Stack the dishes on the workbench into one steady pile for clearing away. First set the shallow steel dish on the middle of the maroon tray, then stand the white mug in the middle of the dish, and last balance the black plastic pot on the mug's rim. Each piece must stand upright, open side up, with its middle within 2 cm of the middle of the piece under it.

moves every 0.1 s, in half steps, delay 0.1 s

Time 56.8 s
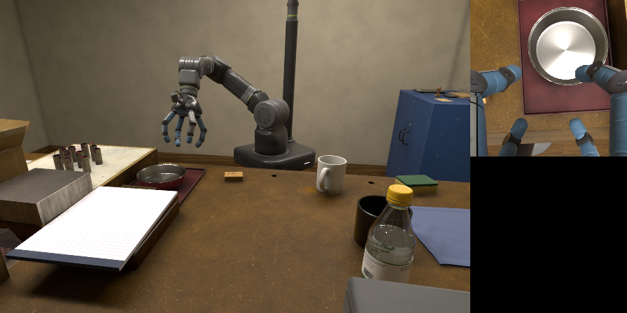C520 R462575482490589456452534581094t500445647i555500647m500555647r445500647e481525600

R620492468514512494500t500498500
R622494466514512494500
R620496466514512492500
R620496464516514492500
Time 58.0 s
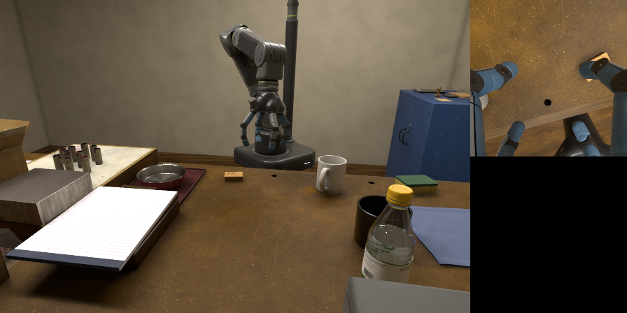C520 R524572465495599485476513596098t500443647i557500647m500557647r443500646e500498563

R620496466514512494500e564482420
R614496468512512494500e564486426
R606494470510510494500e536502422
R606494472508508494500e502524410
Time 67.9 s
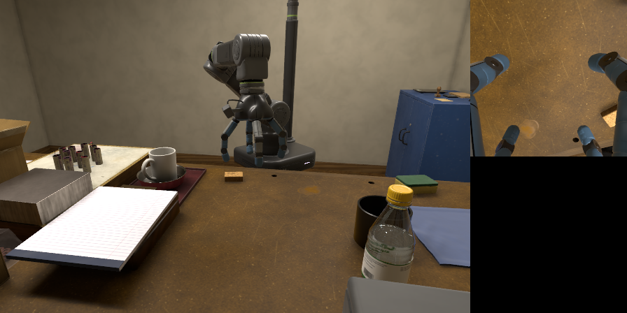C520 R516568424503599485490515598121t500432647i569500647m500569646r432500647e490519521

R612500440492500498500
R612500440492500498500
R612500440492500498500
R614500440492500498500e574514438
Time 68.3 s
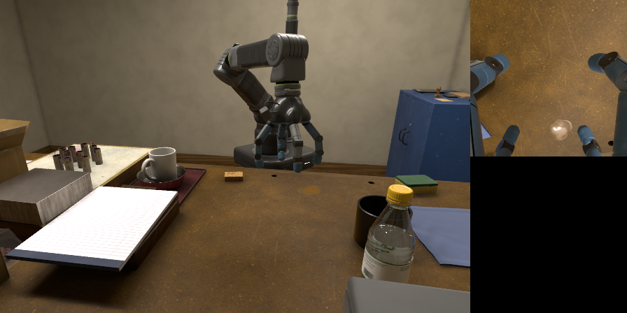C520 R533568415504598481490519598121t500432647i569500647m500569646r432500647e497521512

R612502440494500498500e580518438
R614500440494500498500e588522440
R612500440494500498500e594530442
R614502440492500498500e606534444
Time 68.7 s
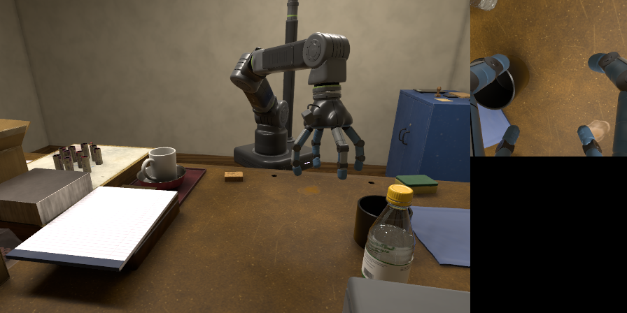C520 R554568404505597478491522597121t500432647i569500647m500569646r432500647e511524501

R608506442
R592516452
R568524464
R538522478498500500500
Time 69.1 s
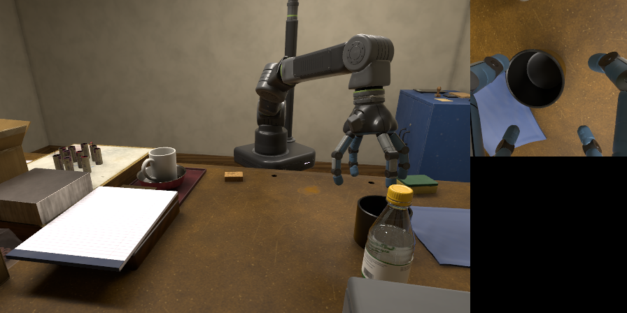C520 R572570394506597476491525596121t500432647i569500647m500569646r432500647e531531491

hold
hold
hold
hold
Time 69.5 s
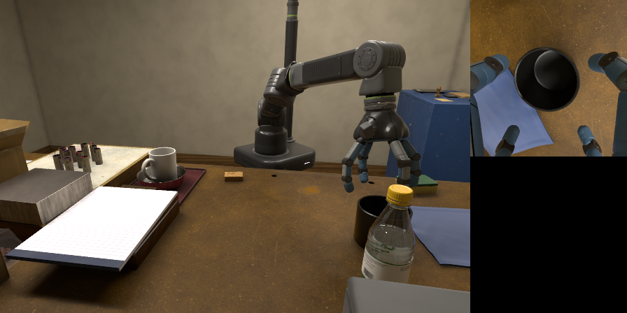C520 R575572392506597475491525596121t500432647i569500647m500569646r432500647e537535489

hold
R502526494
R504552486
R504574482
R504574480
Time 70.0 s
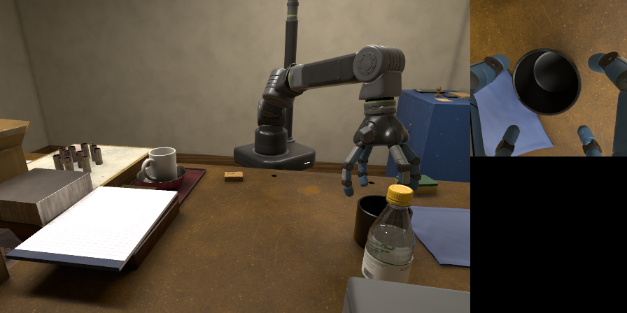C520 R575576391506597475491525596121t500432647i569500647m500569646r432500647e536536488

R504570482
R504562484
R502540490
hold
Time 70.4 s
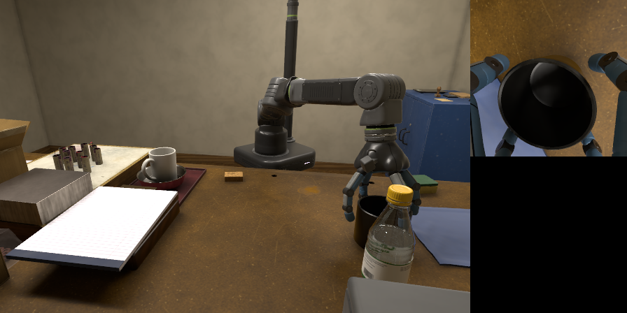C520 R576590387506597475491525596121t500432647i569500647m500569646r432500647e535543486

hold
hold
Rt500504500i497500500m500497500r503500500
Rt500510500i491500500m500491500r509500500
Rt500512500i488500500m500487500r512500500
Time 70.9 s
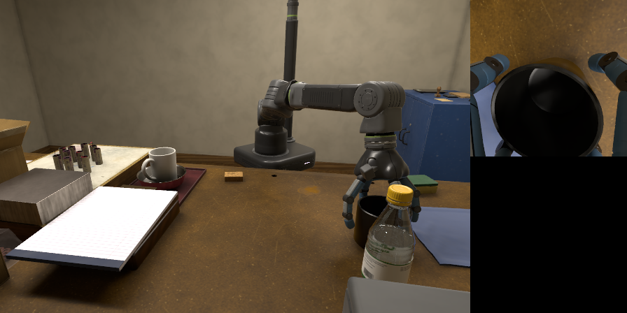C520 R576591387506597475491525596120t500432647i568500647m500568646r432500646e535543486

Ri488500500m500488500r512500500
Rt500493500i495500500m500495500r505500500
Rt500493500i499500500m500499500r501500500
Rt500502500i491500500m500489500r509500500
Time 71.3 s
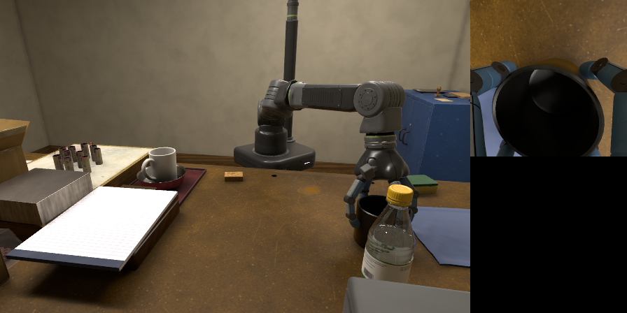C520 R576591387506597475491525596104t500440647i557500647m500559646r444500646e535543485

Rt500514500i480500498m500478498r520500498
Rt500519499i472500495m500471496r528500495
Rm500471495
R502496500i473500495r527501495
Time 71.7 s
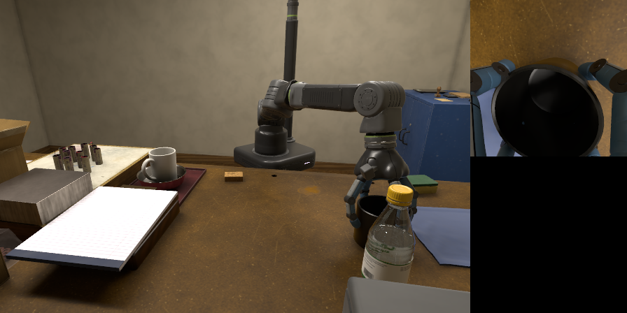C520 R576591387506597475491525596101t500440647i555500647m500557647r446500647e535543485

R502472500t500513500m500470495
R500442500
R490408506
R476392514e520460516
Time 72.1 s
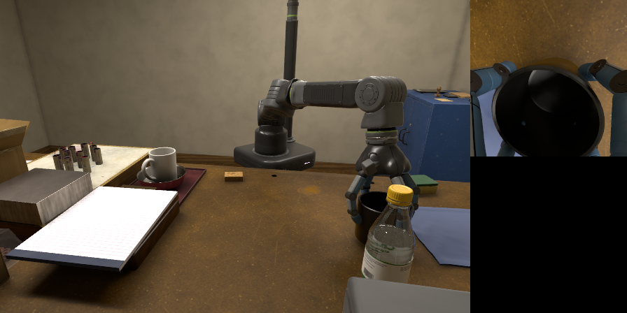C520 R576585387506597475491525596100t500441646i555500647m500557647r446500647e539541486

R450398528
R424420540
R400450552
R394470560
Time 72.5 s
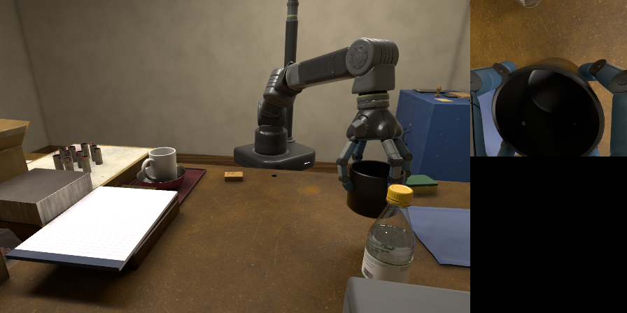C520 R566568392506597475491526596100t500441646i555500647m500557647r446500647e528531492

R390482564500500500500i473500495r527502495e376446568
R390484564e392452572
R388486564e406460574
R388486562e414470574
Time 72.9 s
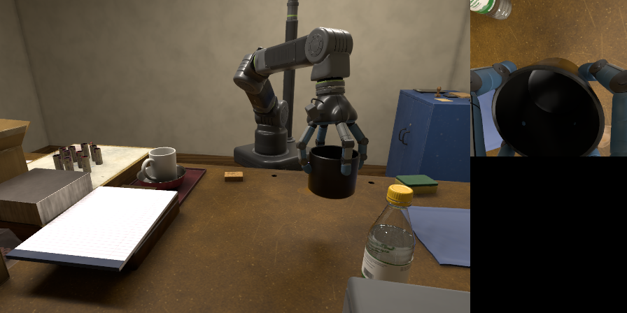C520 R549565402505596474491526596100t500441646i555500647m500557647r446500647e511524501

R388484562e424474576
R390484562
R390484562
R390486562
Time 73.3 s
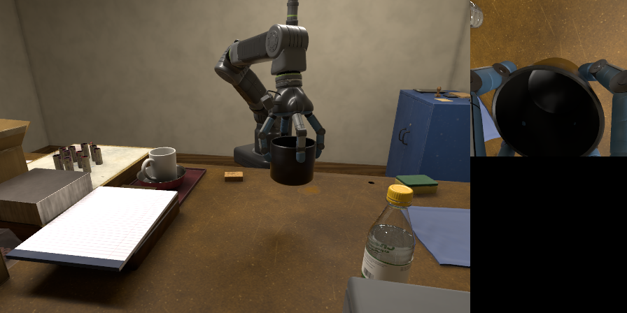C520 R529562414506596474491526596100t500441646i555500647m500557647r446500647e496518515

R388486562i473501495r527503495
R388486562
R388486562e460494572
R390486562
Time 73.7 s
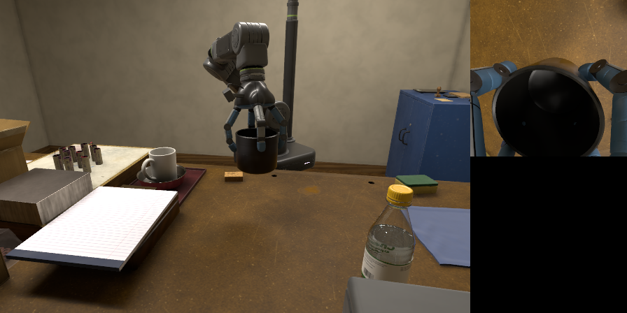C520 R507560426506596474491526596100t500442646i555501647m500558647r446501647e484517532

R390486562i473501495m499471495r527503495
R390486562
R388486562
R388484562
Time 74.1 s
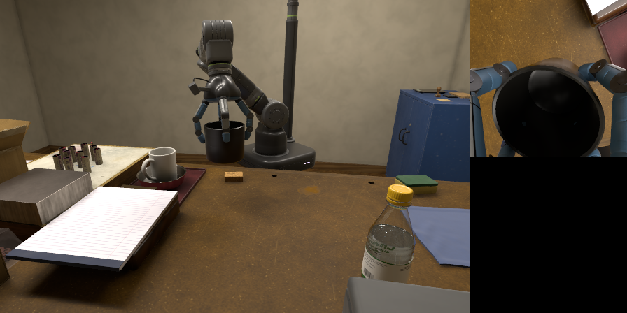C520 R490558436506596474491526596100t500442646i555501647m500558647r446501647e480517541

R388484562
R390486562
R390486562
R388486562e486510536
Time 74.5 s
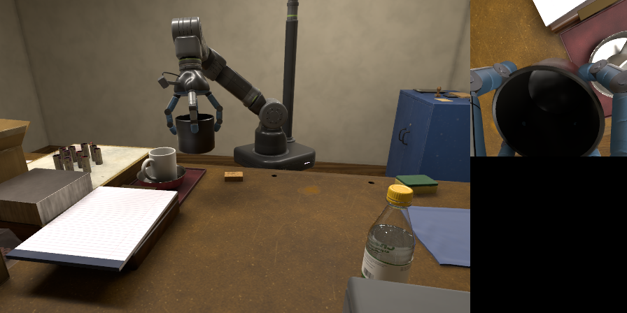C520 R470555447506596474491526596100t500442646i555501647m500558647r446501647e475519551

R388490560i473502495r527504495e488510532
R394498560
R416516546
R442532534
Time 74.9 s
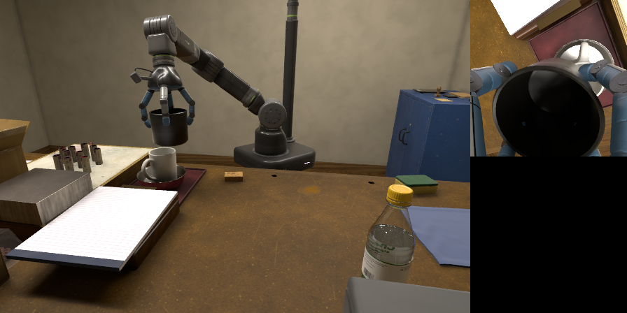C520 R450553458506596474491526596100t500442646i555501646m500558646r446501647e472522557

R470530516
hold
hold
hold
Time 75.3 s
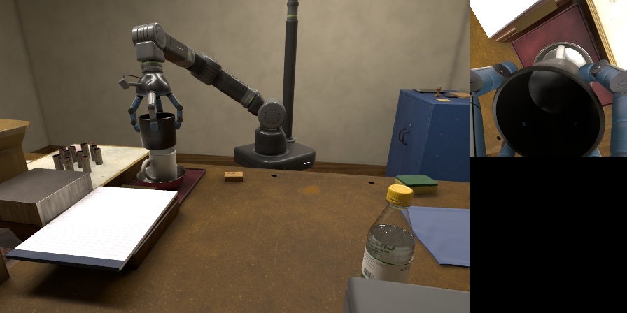C520 R442558463506597475491526596100t500442646i555501646m500558646r446501647e470524560

R500512498502500502500
R500524496504500502500i473502495m499471496r527505495
R500530496
R500524498
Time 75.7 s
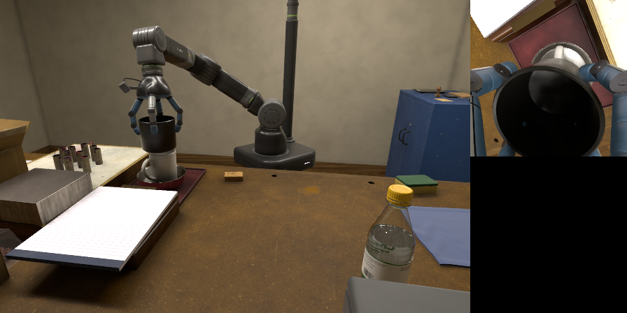C520 R442561462505597476490524597100t500443646i555502647m500558647r446502647e470525560

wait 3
Rt500508500i479502497m499477498r521503497
Rt500503500i493501500m500492500r507501500
R500500500t500499500i501500500m500501500r499500500
R500496500t500499500i501500500m500501500r499500500
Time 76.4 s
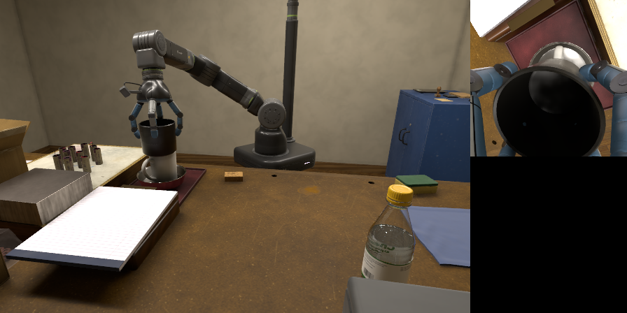C520 R442563462505597477490524597102t500442646i555502647m500560647r445502647e469526560

R500482502t500498500i502500500m500501500r498500500
R500460504t500498500i502500500m500502500r498500500
R498432508t500494500i507499500m500505500r493500500
R500412514t500490500i512499500m500510500r487499500
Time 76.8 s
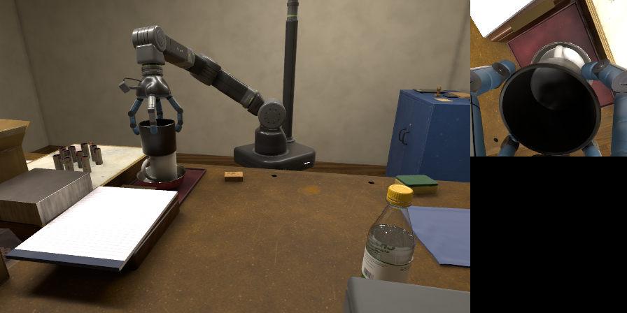C520 R442557463505597476491524597109t500438646i559502647m500563647r441502647e471524559

R510402528i511499500m500508500
R524406540i507499500m500504500
R534422546r497499500
R534442542e524468528
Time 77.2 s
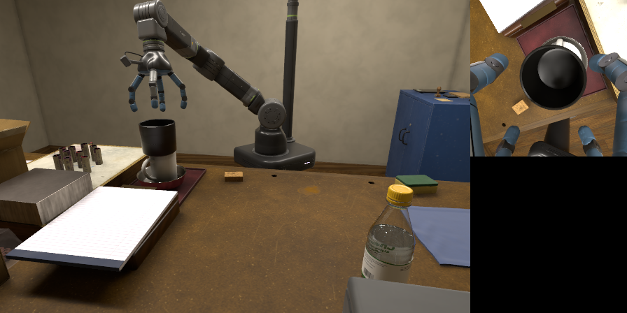C520 R444542468505597476490524597124t500430646i569501647m500570647r431501647e474520559

R524466526
hold
hold
R502500500
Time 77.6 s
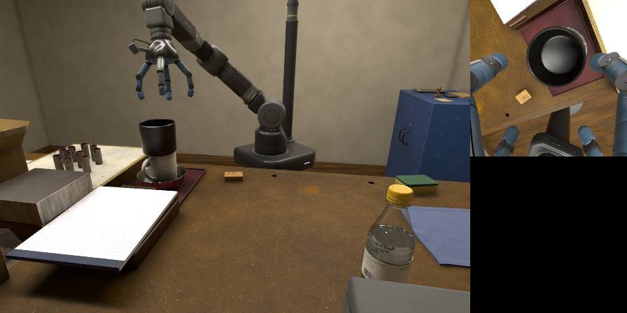C520 R448536472505597476491524597124t500430646i570501647m500570647r430500647e477516563

hold
hold
hold
hold
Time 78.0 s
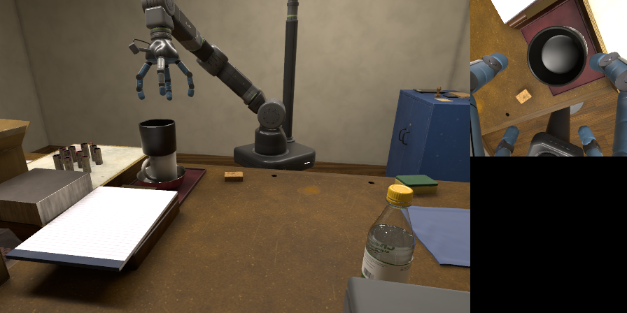C520 R448536472505597476490524597124t500430646i570501647m500570647r430500647e477516563

hold
hold
hold
hold
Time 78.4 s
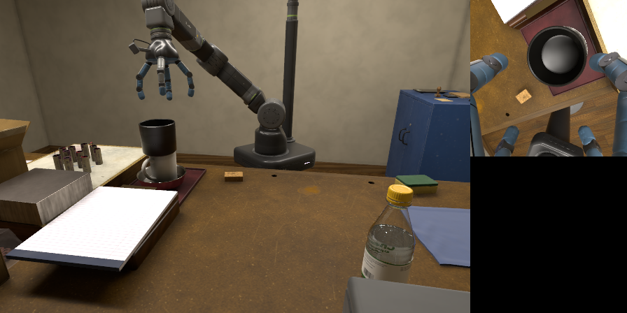C520 R448536472505597476490524597124t500430646i570501647m500570647r430500647e477516563

done
